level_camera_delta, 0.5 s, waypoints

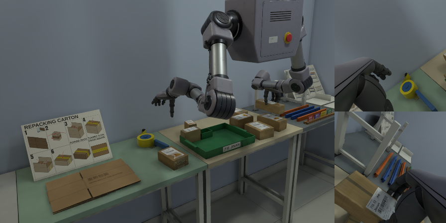R 678 561 1760, 0 100 0, 88 0 48, 51, tips 15 11 124, 23 76 125, 5 77 125, -13 77 122, -33 70 109. L -31 427 1325, -15 95 27, 47 31 -83, 96, tips 15 12 123, 26 -105 124, 5 -106 125, -16 -106 122, -40 -102 103. Base. Camera 1548, -2 32 95, 100 6 0

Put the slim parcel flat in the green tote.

R500499500500500500485t505546486i498472492m500488497r500494499l500500500 L500500500 B498540500
